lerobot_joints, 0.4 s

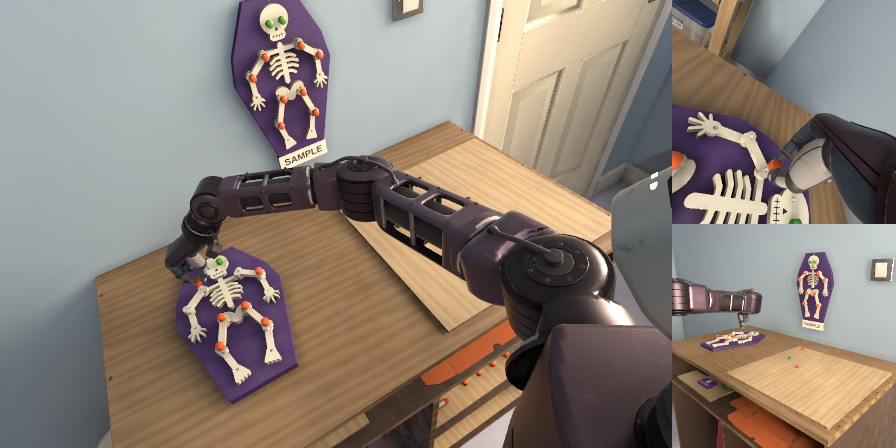R joints 76 53 -75 61 86 -52 -9, 628 -355 62, 0 0 -100, 97 24 0, 4, tips 13 26 105, 13 49 106, 6 36 60, -8 34 53, -18 33 48. Torso joints 605. Base. Camera 219 83 640, 17 -70 -69, -99 -11 -13
{"j1.pos": 75.6, "j2.pos": 52.9, "j3.pos": -74.8, "j4.pos": 60.8, "j5.pos": 85.9, "j6.pos": -52.2, "j7.pos": -8.9, "grip.pos": 5, "thumb_x.pos": 12.5, "thumb_y.pos": 26.2, "thumb_z.pos": 104.7, "index_x.pos": 13.1, "index_y.pos": 48.9, "index_z.pos": 106.1, "middle_x.pos": 5.5, "middle_y.pos": 36.4, "middle_z.pos": 59.8, "ring_x.pos": -8.2, "ring_y.pos": 33.9, "ring_z.pos": 52.8, "little_x.pos": -17.9, "little_y.pos": 32.9, "little_z.pos": 47.7, "t1.pos": 604.9, "forward.pos": 0.0, "left.pos": 0.0, "turn_left.pos": 0.0}

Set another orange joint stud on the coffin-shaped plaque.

{"j1.pos": 73.8, "j2.pos": 52.3, "j3.pos": -74.7, "j4.pos": 59.9, "j5.pos": 85.9, "j6.pos": -50.5, "j7.pos": -9.6, "grip.pos": 0, "thumb_x.pos": 13.2, "thumb_y.pos": 30.5, "thumb_z.pos": 103.7, "index_x.pos": 13.7, "index_y.pos": 44.8, "index_z.pos": 105.0, "middle_x.pos": 5.5, "middle_y.pos": 36.4, "middle_z.pos": 59.0, "ring_x.pos": -8.2, "ring_y.pos": 33.8, "ring_z.pos": 52.8, "little_x.pos": -17.6, "little_y.pos": 32.9, "little_z.pos": 47.8, "t1.pos": 604.9, "forward.pos": 0.0, "left.pos": 0.0, "turn_left.pos": 0.0}
